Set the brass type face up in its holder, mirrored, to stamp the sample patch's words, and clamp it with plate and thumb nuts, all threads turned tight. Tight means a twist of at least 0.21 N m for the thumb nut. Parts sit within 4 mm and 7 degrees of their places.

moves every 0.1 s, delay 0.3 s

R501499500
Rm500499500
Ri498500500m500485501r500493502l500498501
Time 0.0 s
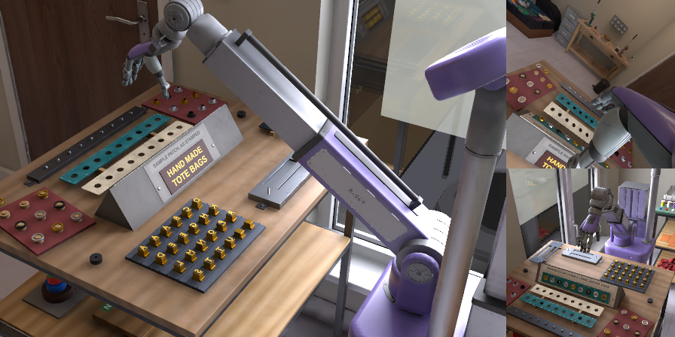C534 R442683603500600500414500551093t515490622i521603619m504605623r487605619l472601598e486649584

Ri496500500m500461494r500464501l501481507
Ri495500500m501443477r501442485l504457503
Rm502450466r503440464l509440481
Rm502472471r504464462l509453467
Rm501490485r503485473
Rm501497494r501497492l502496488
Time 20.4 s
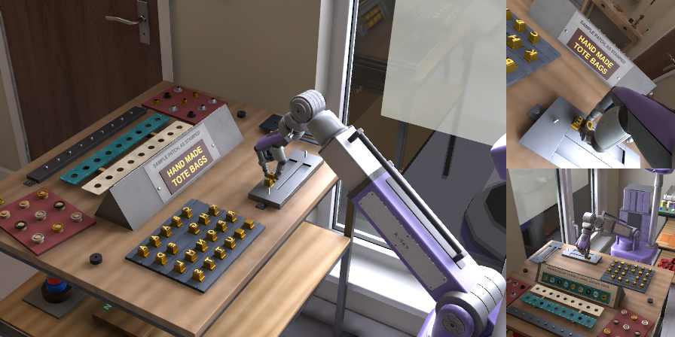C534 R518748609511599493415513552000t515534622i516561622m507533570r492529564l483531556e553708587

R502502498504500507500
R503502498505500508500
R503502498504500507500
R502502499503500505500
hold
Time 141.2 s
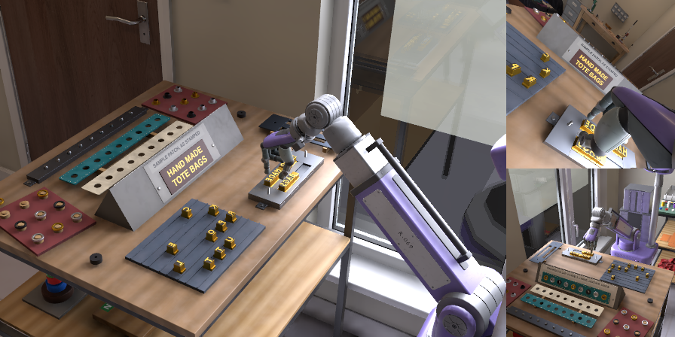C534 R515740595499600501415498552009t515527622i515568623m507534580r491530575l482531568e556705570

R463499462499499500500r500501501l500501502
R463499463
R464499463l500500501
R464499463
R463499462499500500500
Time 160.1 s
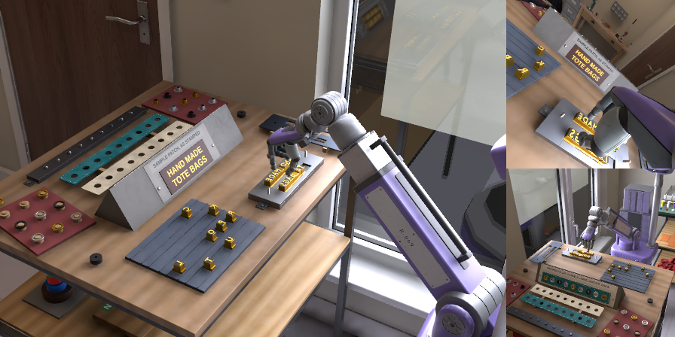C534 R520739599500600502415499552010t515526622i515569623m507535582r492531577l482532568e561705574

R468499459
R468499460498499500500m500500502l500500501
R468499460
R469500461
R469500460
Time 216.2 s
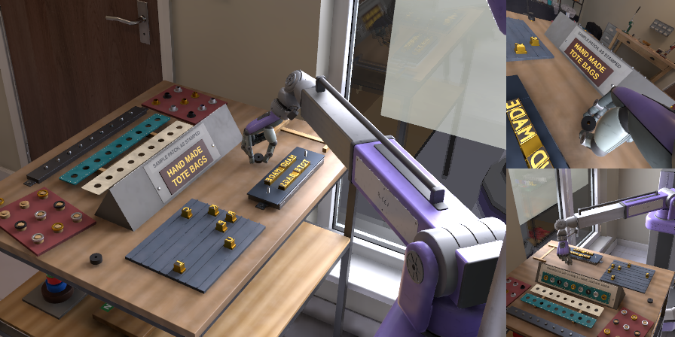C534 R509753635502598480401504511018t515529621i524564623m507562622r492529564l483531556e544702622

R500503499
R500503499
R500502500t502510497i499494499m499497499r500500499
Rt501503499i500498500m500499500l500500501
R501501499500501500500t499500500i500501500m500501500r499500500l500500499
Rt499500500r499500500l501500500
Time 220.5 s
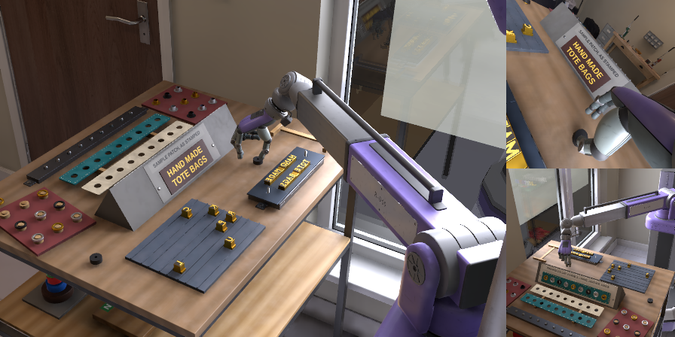C534 R506750636500600499401500512042t515519622i524576623m507576623r491532578l482532570e543698613

hold
hold
R500503500
R501506501t500502500i499498500m500498500
R501508501t500505500i499495500m500494500
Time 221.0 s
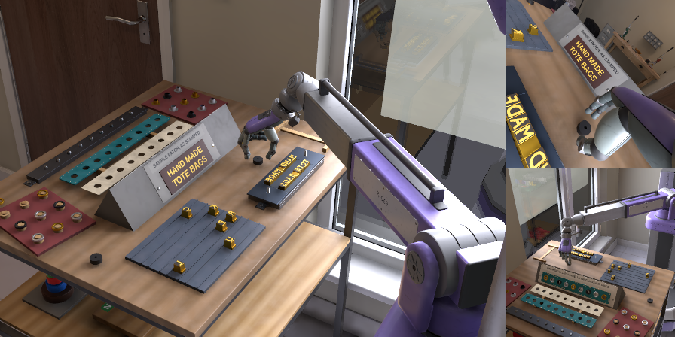C534 R509750636500600499401500512042t515519622i524576623m507576623r491532578l482532570e545699613

R500509500
Rt500505500i500495500m500494500
Rt500504500i500495500m500494500
R501499500t500504500i500495500m500494500
Rt500504500i500495500m500494500
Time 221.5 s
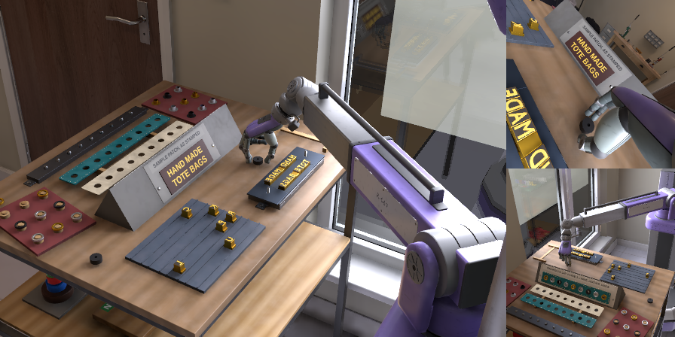C534 R509754636500600499401500512029t515525622i523570623m507569623r491532578l482532570e545702613

Rt500505500i500495500m500497500
R500499499t500500499i500495500m500500499
Rt500502499i500498500m500497499
Rt500508498i500497499m500494498r500499499
R501498499t501514497i499496499m499493498r500499496l501499497
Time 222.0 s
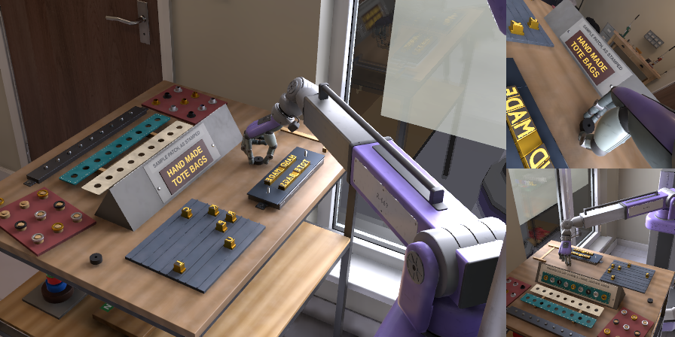C534 R509754636500600499401500512023t515526622i524564623m507565623r491532578l482532570e545702613

R501493499t501514496l502499496
R501486500i499495499m499493498r500499496
R503479500r500499496l502500496
R506474499i499494499m500492497r500499496l501499496
R510474500i499493499r500499496l501499496
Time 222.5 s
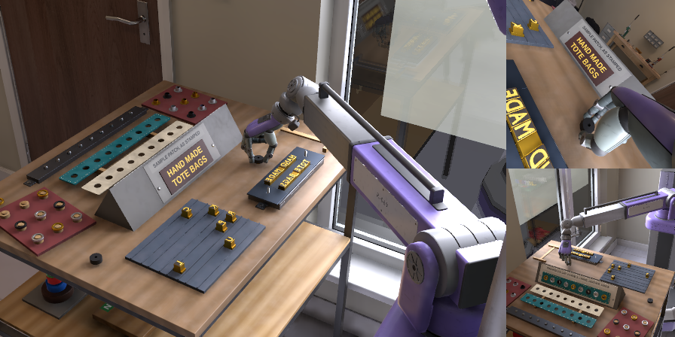C534 R509752636500600499401500512020t515528622i523564623m506564623r491531575l483531566e545700613

R514479500r500499496l501499496
R519483501t500513496r500499496
R524487501r500499496l500500498
R528491501r500499496
R532494502501500500500
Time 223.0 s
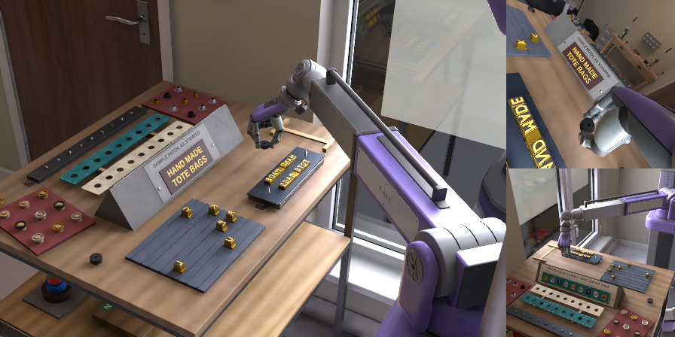C534 R517739637500600499401500512020t515528622i523563623m506563623r492529569l484530560e550690613

R538498503r500500496l501501499
R541501502
R536505502
R527508501
R516510501t501514496m500492497r500501497
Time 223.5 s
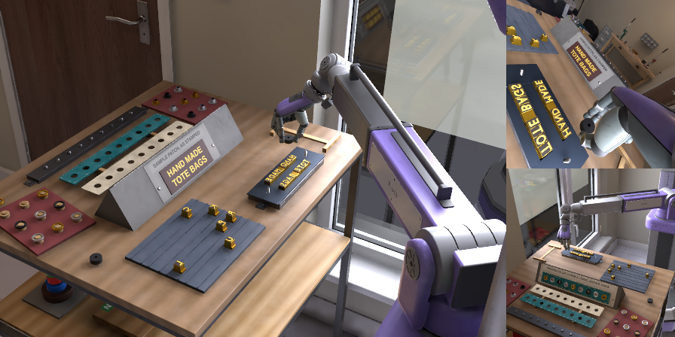C534 R534738638500600500401500512020t515528622i523563623m506563623r492528566l483530557e566688613

R507510500
R503506500
hold
R500499499
hold
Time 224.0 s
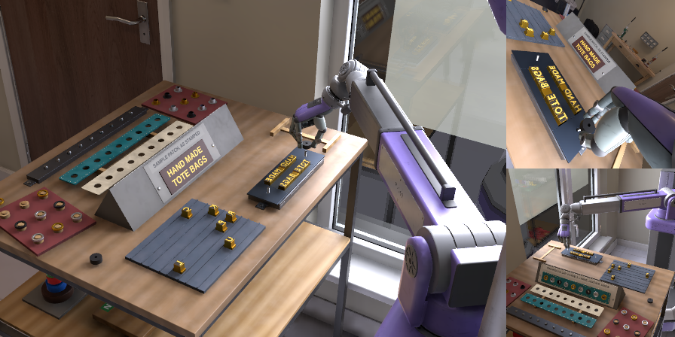C534 R542743638500600500401500512020t515528622i523563623m506563623r492529564l483531557e573692614

hold
R499500499
R498501498
R498502498
R499502499
R500502500
R500503499
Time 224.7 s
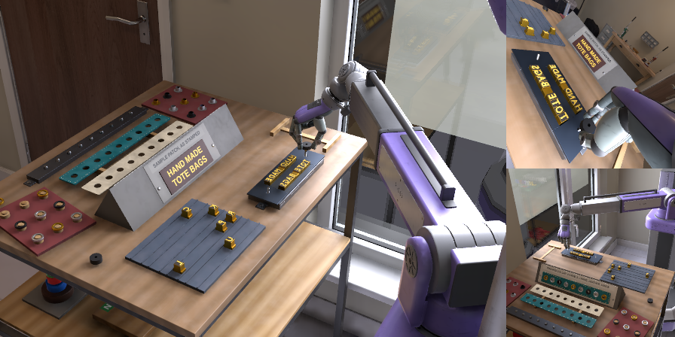C534 R541744638500600500401500512020t515528622i523563623m506563623r492529564l483531557e573693613

R500504499
R500504499
R500505499
R500505499
R500503499
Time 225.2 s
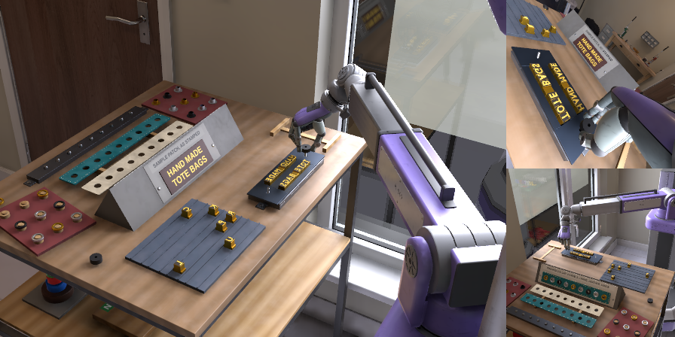C534 R541746638500600500401500512020t515528622i523563623m506563623r492529564l483531557e573695614

R500501499
R500500499
hold
Rt502517495i499494498m500491497
hold
R500500499500503500500
R500500499500522500500t501516495
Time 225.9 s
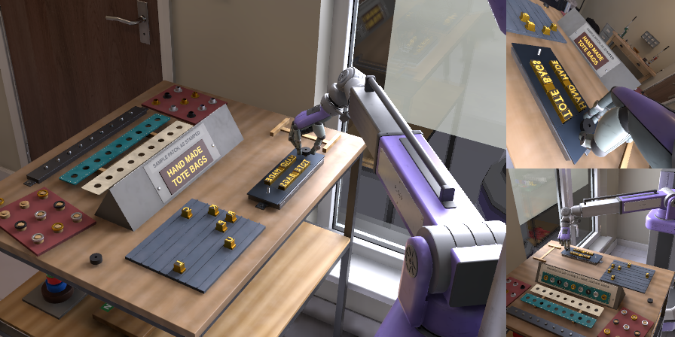C534 R541748638500600500401500512020t515528622i523562623m506563623r492529564l483531557e573696614

R500500499500543499500
R500500499500554499500
R500500499501556500500
R501499498501556500500
R501499498501556500500t504516495i499493499
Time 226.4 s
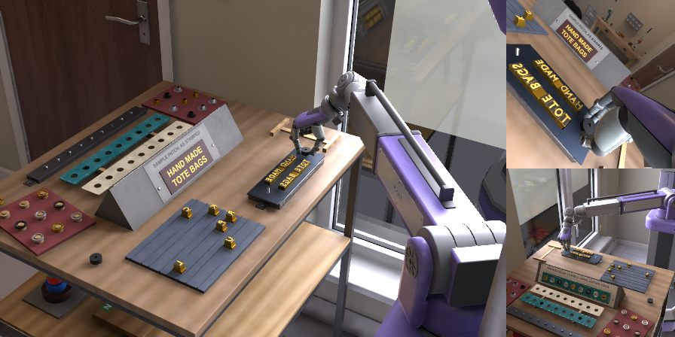C534 R541748638501600499414501551020t514528622i523563622m506564624r492529564l483531557e570696600

R500499498501556500500
R500499499501556499500t503514496i499491498m499488495
R500499499500556499500
R500499499500556499500
R500499498500556499500
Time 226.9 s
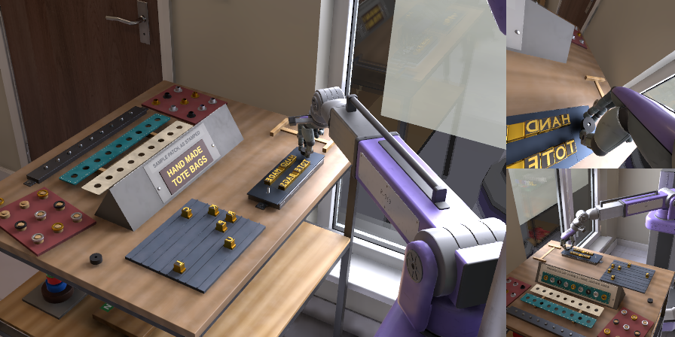C534 R541748638499600499508501600020t515530622i524564623m506565624r492529564l483531557e551696587

R500498498500556499500
R500498499500557499500
R500498499499557499500
R500498499499556499500
R500498499499552499500
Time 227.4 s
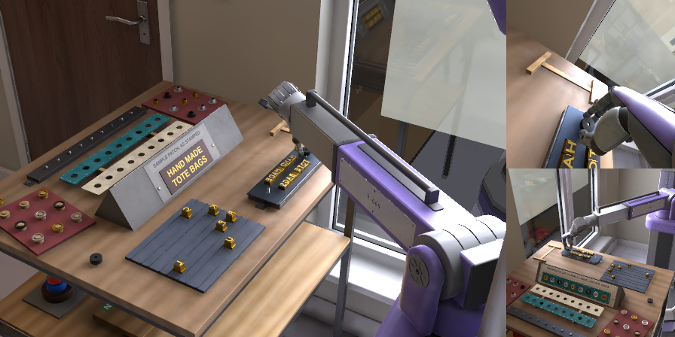C534 R542747638499600500585501553020t516529622i524564623m506564623r492529564l483531557e529696599

R500497499499533499500t499514495m500490496
R500497499499512500500
R500498498
hold
Rt500511497i498493499m500493498r500500499l500501500
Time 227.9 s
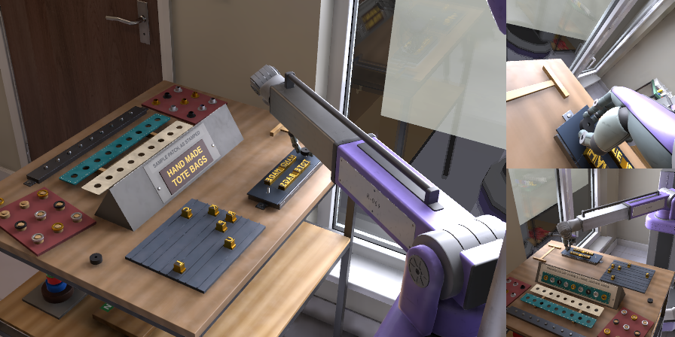C534 R542747638501600500597500476020t516529622i524564623m506564623r492529564l483531557e524696618

R500498498500498500500t500504499i499498499m500498499l500501500
R500498498500493500500t500499500i500501500m500501500r499500500l500500501
R500498499500475500500r500500501l500499500
R500498499500456500500t499499500i500501500m500501500r501500500
R500498499500447500500r500500499
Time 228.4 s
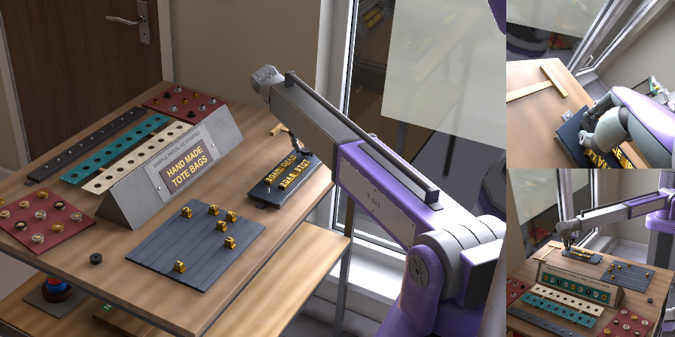C534 R542747638500600500598500479022t516528622i524565623m507565624r492529564l483531556e524696617

R500499499500444500500t499497500i500504500m500503500
R500499500501444500500t500495499i500508499m500507499r499500503l500500504
R501499500501444500500t500497500i500506499m500506499r499501506l500501509
R501498499501445501500t500499500i500502499m500503499l500500506
R501498499501445501500r500500503l500501509
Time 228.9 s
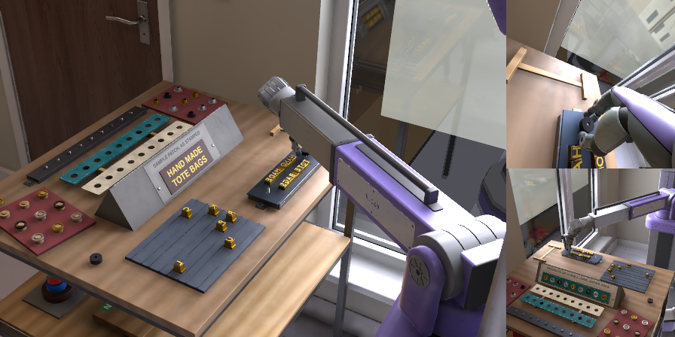C534 R541747638500600499570500571032t515523622i524571623m507571623r492529566l483530558e533696595

R501498499501445501500m500499500r500501503l500501506
R501499499501444501500r500501503l500501505
R501498500501445501500r499501503l500502504
R501498500501445501500r499501503l500501502
R501498500501444501500l500501502
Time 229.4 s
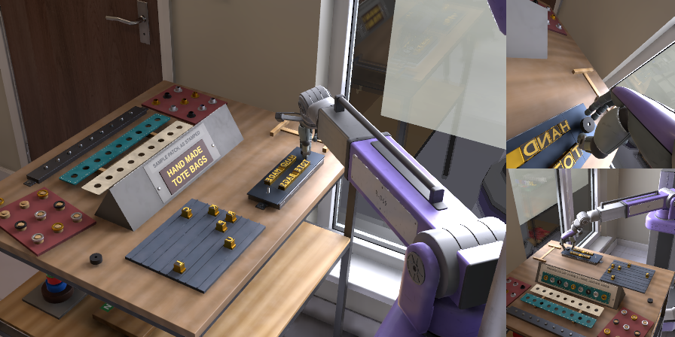C534 R541747638501600498487502599033t515523622i524572623m507572623r492531574l482531567e556696588

R501498500501445501500r500500502
R501498500501444502500r500500501
R500499500500444501500l501500501
R501499500500445501500
R501499500499445501500t500502500m500499500
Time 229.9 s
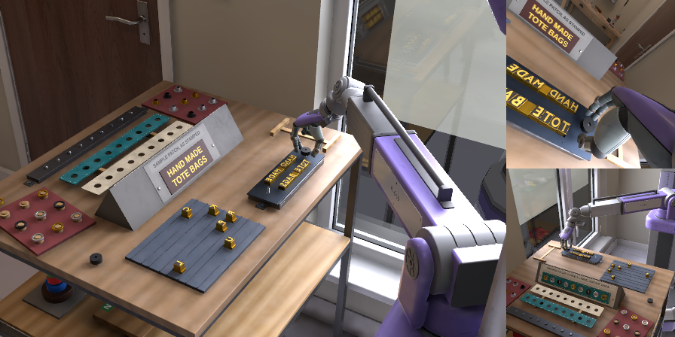C534 R542747638501600500410501543033t515523622i524572623m507572623r491531578l481532570e572696604

R501499500499444500500t500505500i499497500m500495500
R501499500499448500500t500505500
R500498500499467501500t500505500i500497500m500495500
Rt500505500i500497500m500495500
R500499499500497500500t499500499m500498500
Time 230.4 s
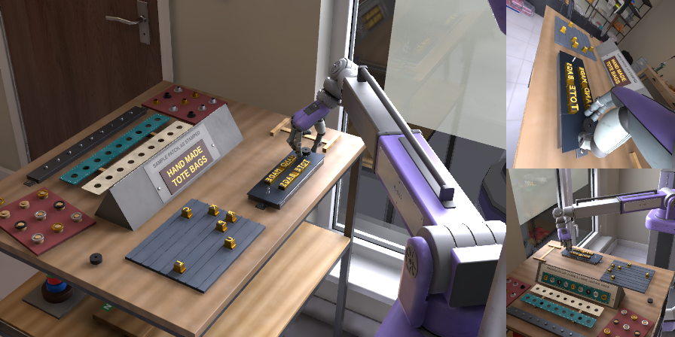C534 R542747638500600500418500443026t516527622i523569623m507567623r491532578l482532570e567696630

Rt499499499i500497500m500500499
Ri500497500m500501499
R501499500500504500500i500497500
R500499500500523500500i500497500
R500499500500543500500t500501500i500501500
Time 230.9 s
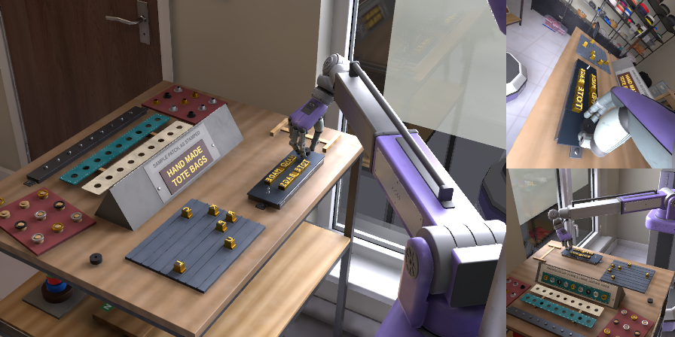C534 R542747638500600500421500439024t516526622i524565623m507567623r491532578l482532570e565696633

R501499499500553500500t500506499i499499500m500497500r500499498l501500499
R500499499501555500500t501512497i499496499m499495499r500499496l501499497
R500499499501555500500t501515495i499493498m499493497l502499496
R501499500501556500500t502513496i499493498m499492497r500499496l502499496
R501499500501555500500t502513496i499492498m500491497r500499496l502500496
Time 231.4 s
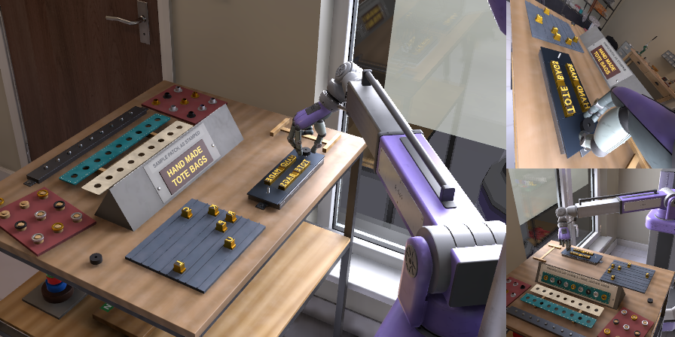C534 R542747638501600499401501516021t515529621i524565623m506567623r491531576l482531568e573696616

R501499500501555500500i499491498r500499496l501500496
R501499500501555500500t501513496r500499496l501499496
R501499500501555499500r500499496l501500496
R501499499501555499500r500499496
R501499499501555499500r500499496l500500498
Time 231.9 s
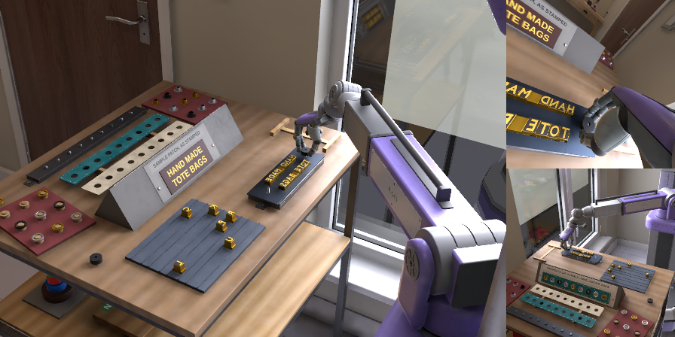C534 R542747638500600498452501588020t516530621i525565623m506566622r492529571l483530562e564696592

R502499500501555499500r500500496l500500498
R502499500501556499500
R502499500500556499500t500513496m500493498r500500496l500501499
R502499499500555499500
R502499499500555499500
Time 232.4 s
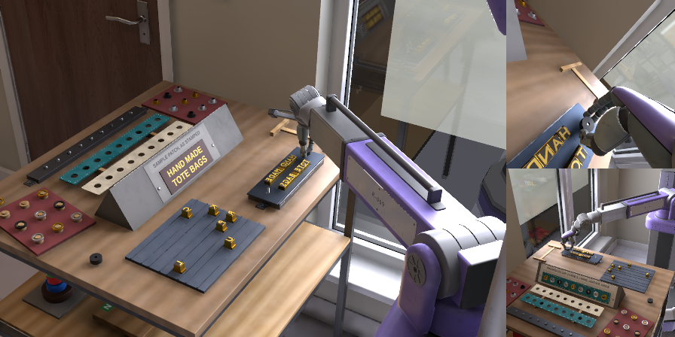C534 R542747638499600500549501587020t516530621i525565623m506565622r492529567l483530558e541696589

R502499499499555499500
R502499499499555500500
R502499498499552500500
R502499498499532500500
R502499499498512500500t500516495i498495499m499496498r500501498
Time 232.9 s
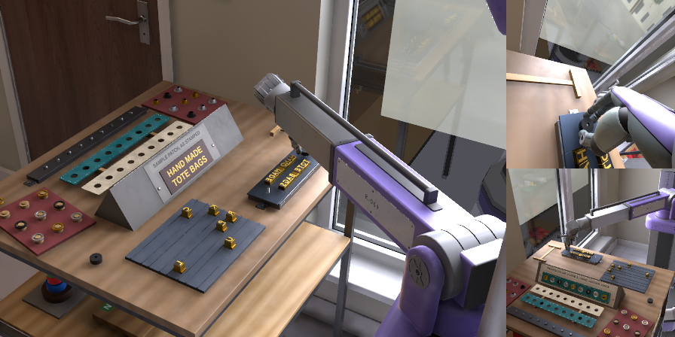C534 R542747638500600501600500504020t516528622i524563622m507564622r492528565l483531556e525696610

R502499498
R502499498499500500500
Rt501512496i499496499m500497499r500500499
R502499498500498501500t500504499i500499500m500499500
R502499498500493501500t500499500i500501500m500501500r500499500l500499500
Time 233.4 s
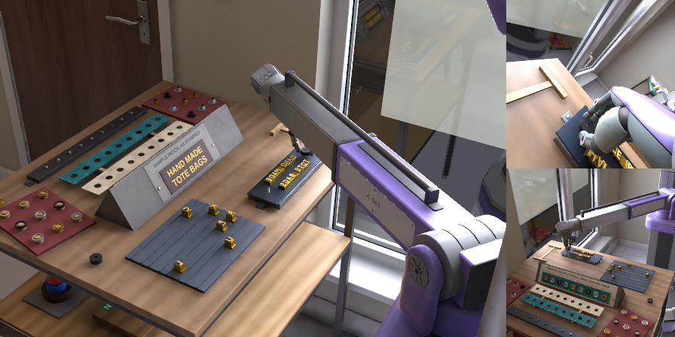C534 R542747638501600500597499475021t515528622i523563623m506564622r492529564l483531556e524696618

R501500498500475501500r499500500l500499500
R501500499499456501500i500501500m500502500r499500500l500501500
R500500499499447500500t499501499i500502500m500502500r500501500l500501500
R500500499500444500500t499499499i500503500m500504500
R500499499501444501500t499497499i500504500m500504500
R500499499501444501500t499497500
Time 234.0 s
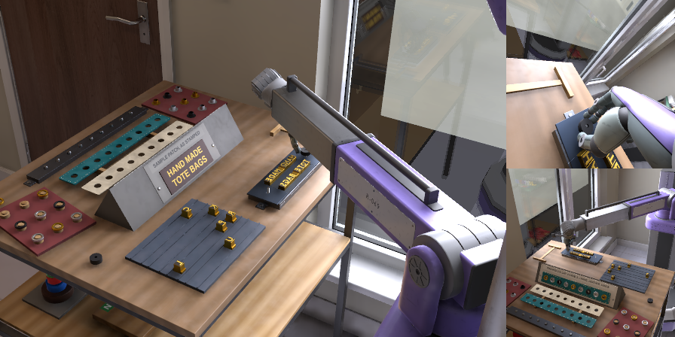C534 R542747638501600499596500528025t516525622i524565623m506565622r492529564l482531556e527696605

R499499499501444501500t500499500i500503500m500502500r500500503l501499504
R500499499500444501500t500501500m500502500r499502505l500500509
R500499499501444501500i500502500r499502506l500500506
R500498500501445502500m500501500r499501505l500501508
R500498500501444502500m500501501r500500504l500501505
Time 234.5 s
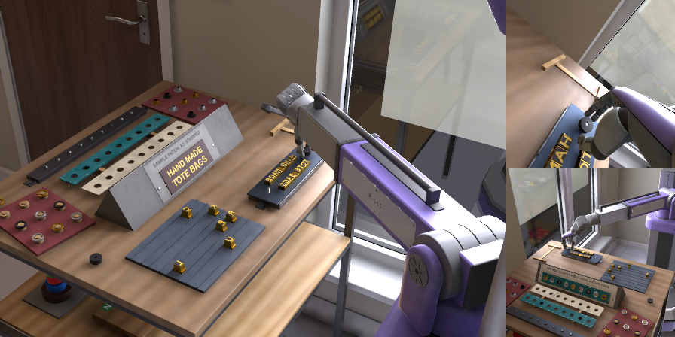C534 R542747638501600499537501593032t515522622i524569623m506570622r492529566l483531558e546696588

R500498501501444502500r500501503
R500498500501445502500i500501500r500501502l500501502
R500497500501444502500r500500502l500501502
R500497501501445502500r500500503l500501502
R500498501500445502500r500500501
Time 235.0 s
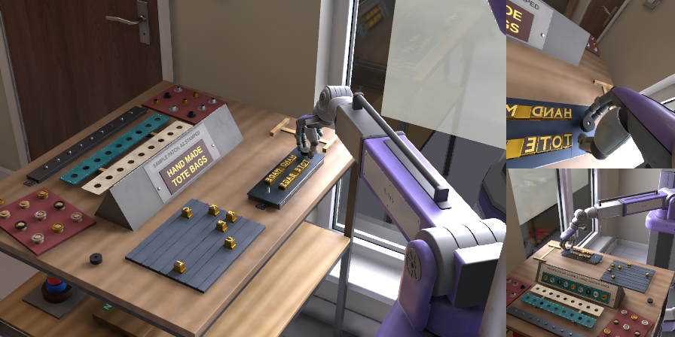C534 R542748638502600499441502581033t515523622i524571623m506572623r491532575l482532567e567696596

R500498500500445501500r500500501l501500502
R500498500500445501500t500501501m500498500
R500498500499445501500t500504501i500497501m500495500
R500498501499448501500t500505500i500497500m500495500l500500501
R499498501499467502500t500506500i500495500m500495500
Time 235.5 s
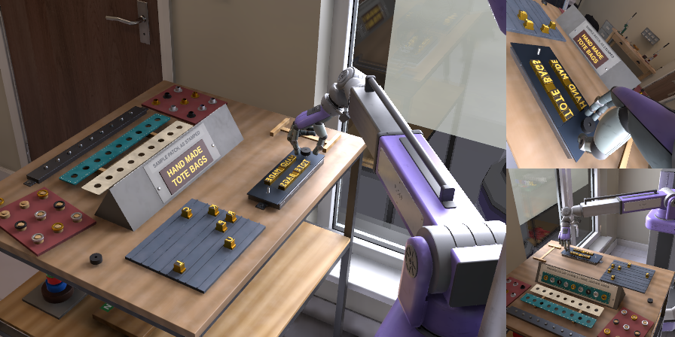C534 R542747638502600501401502484033t515523622i524572623m506571623r491532578l482532570e571696621

Rt500505500i500494500m500499500
R500499499500497501500t500500499i500494500
Rt500499499i500494499
R500499499500500500500t500502500i500499500m500499500
R500499500500504500500t500509499i500498500m500496499r500499499l501500500
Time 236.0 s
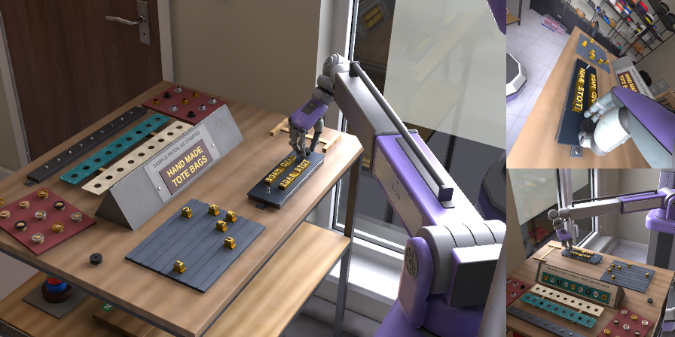C534 R542747638500600500421500439023t515528623i524565623m506567623r491532578l482532570e566696633

R500499500500523500500t501512497i499496499m500495498r500499496l501499496
R500499500501543500500t501510497l502499496
R500499499501552500500t501510497i499494499m500495498r500499496l502499496
R500499499501555500500t501511497i499493499m500494498r500499496l502500496
R500499500501555500500t501512496m500493498r500499496l501499496
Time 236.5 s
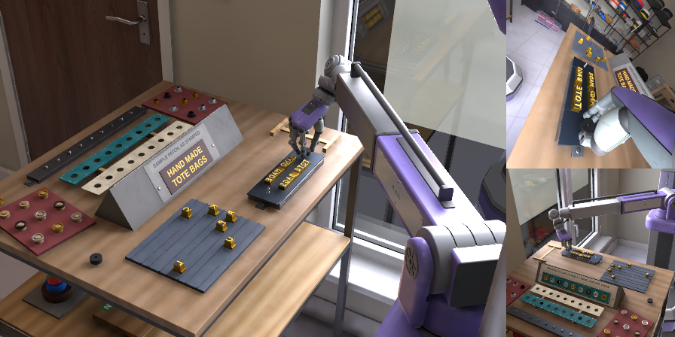C534 R542747638501600500406501467021t515529622i524564623m506566623r492531576l483531567e570696626

R501499500501555500500t501514495i498492498m500492497r500499496l501499496
R501499500501555500500t501515495i498492498r500499496l500499496
R501499500501555500500i498491498r500499496
R501499500501555500500r500499496
R502499500501555499500i498490498r500499496l500501499
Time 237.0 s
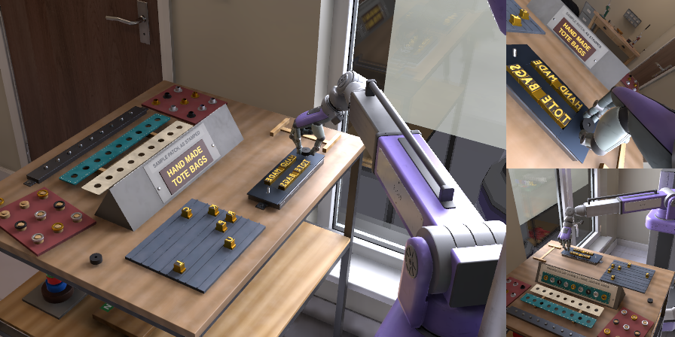C534 R542747638501600499416501554020t515530622i524564623m506566623r492529571l484530561e570696600

R502499500501555499500
R502499500501554499500r500500496l500501499
R502499500501554499500
R502499499500555499500
R503499499500555499500
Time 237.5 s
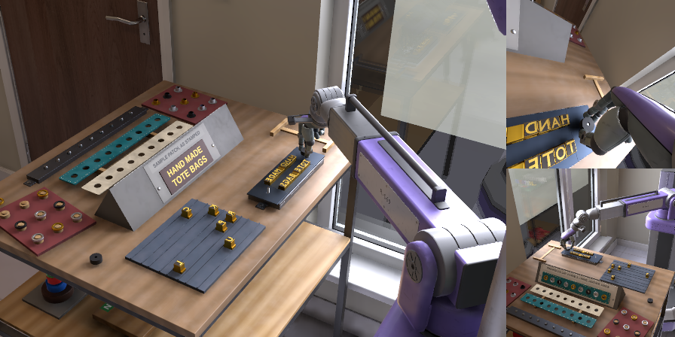C534 R542747638499600499501501600020t516530622i524564623m507566623r492528566l483531558e551696587

R503499499500555499500
R503499499499556499500
R502499498499556499500
R502499498499556499500i499493499m500496499r500501498l501500500
R502499498498552500500
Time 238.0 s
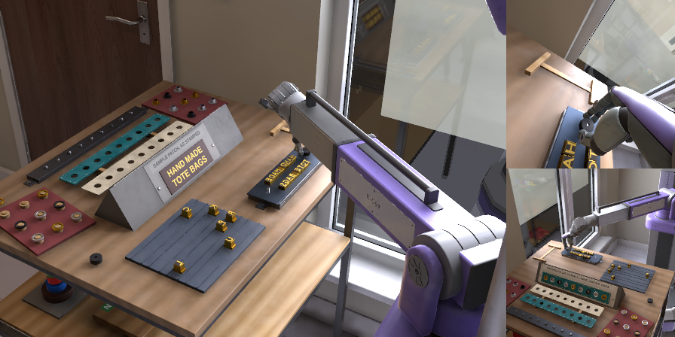C534 R542747639499600501585500553020t517528622i524563623m506564622r492528565l483531557e530696600

R502499498498533500500
hold
R501499497499502500500
hold
hold
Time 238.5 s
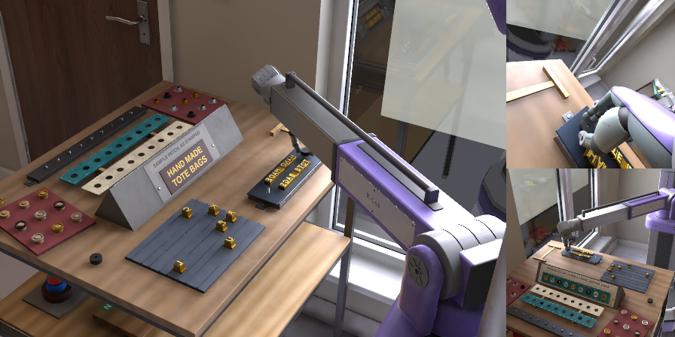C534 R542747639500600501597500476020t516527622i524562623m507564622r492529564l483531556e524696618

R501499498499498501500t500513496i499496499m499497499
R501499498499493501500t500505499i500499500m500499500r500500499
R501499498499475500500t500499500i500501500m500501500r500499500
R501499498499457500500r499500500
R501500498499447500500t499500500i500501500m500501500r500501500
